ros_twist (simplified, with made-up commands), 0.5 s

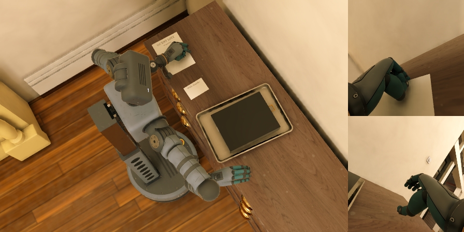R 277 -419 138, 73 -30 -62, 57 -23 79, 62, tips 14 9 124, 21 85 125, 4 86 126, -12 86 121, -27 87 110. L 413 262 7, 65 -1 -76, -75 -21 -63, 0, tips 21 -44 80, 17 -51 125, 6 -44 74, -10 -40 66, -22 -39 60. Camera 24 -700 1963, 7 34 -94, 85 -51 -12

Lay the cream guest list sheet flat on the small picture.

right_twist: {linear: {x: 0.000, y: 0.001, z: 0.000}, angular: {x: 0.00, y: 0.00, z: 0.00}}
right_gripper: {position: 0.062}
right_thumb: {thumb_x: 0.000, thumb_y: 0.000, thumb_z: 0.000}
right_index: {index_x: 0.000, index_y: 0.000, index_z: 0.000}
right_middle: {middle_x: 0.000, middle_y: 0.000, middle_z: 0.000}
right_ring: {ring_x: 0.000, ring_y: 0.000, ring_z: 0.000}
right_little: {little_x: 0.000, little_y: 0.000, little_z: 0.000}
left_twist: {linear: {x: -0.116, y: 0.054, z: 0.006}, angular: {x: 0.00, y: 0.00, z: 0.00}}
left_gripper: {position: 0.000}
left_thumb: {thumb_x: 0.000, thumb_y: 0.000, thumb_z: 0.000}
left_index: {index_x: 0.000, index_y: 0.004, index_z: -0.001}
left_middle: {middle_x: 0.000, middle_y: 0.000, middle_z: 0.000}
left_ring: {ring_x: 0.000, ring_y: 0.000, ring_z: 0.000}
left_little: {little_x: 0.000, little_y: 0.000, little_z: 0.000}
